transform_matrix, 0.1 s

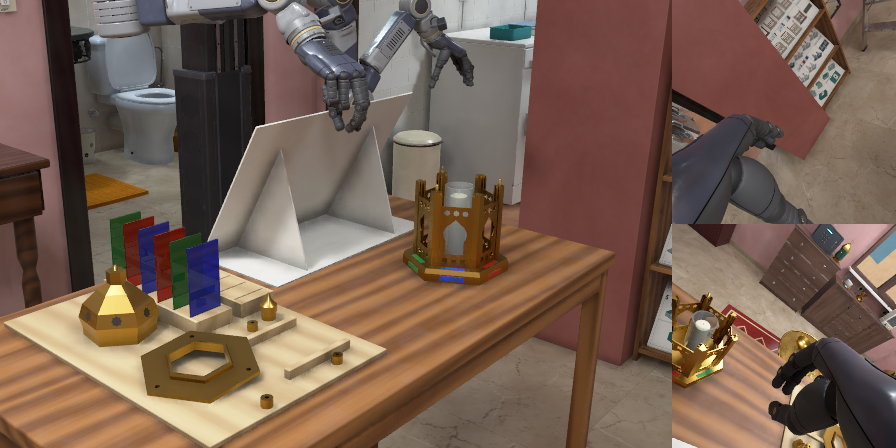R 590 -385 264, 10 -2 -99, 99 -9 11, 14, tips 15 33 125, 23 61 126, 6 61 126, -10 40 66, -21 40 59. L 243 548 171, 0 0 -100, -50 -86 0, 96, tips 15 12 123, 21 -106 124, 4 -106 125, -13 -107 122, -28 -104 102. Base. Camera 1394 -1450 553, -58 75 -33, 79 61 1
right matrix: 0.088 0.991 0.105 0.590 0.996 -0.087 -0.017 -0.385 -0.008 0.106 -0.994 0.264; gripper: 0.014; thumb: 0.015 0.033 0.125; index: 0.023 0.061 0.126; middle: 0.006 0.061 0.126; ring: -0.010 0.040 0.066; little: -0.021 0.040 0.059
left matrix: 0.864 -0.503 -0.002 0.243 -0.503 -0.864 -0.001 0.548 -0.002 0.002 -1.000 0.171; gripper: 0.096; thumb: 0.015 0.012 0.123; index: 0.021 -0.106 0.124; middle: 0.004 -0.106 0.125; ring: -0.013 -0.107 0.122; little: -0.028 -0.104 0.102
base: 0.000 0.000 0.000

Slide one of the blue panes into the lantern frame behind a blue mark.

right matrix: 0.085 0.991 0.102 0.564 0.996 -0.083 -0.016 -0.442 -0.007 0.103 -0.995 0.280; index: 0.023 0.062 0.126; middle: 0.006 0.062 0.126
left matrix: 0.864 -0.504 -0.002 0.243 -0.504 -0.864 -0.001 0.548 -0.001 0.002 -1.000 0.171
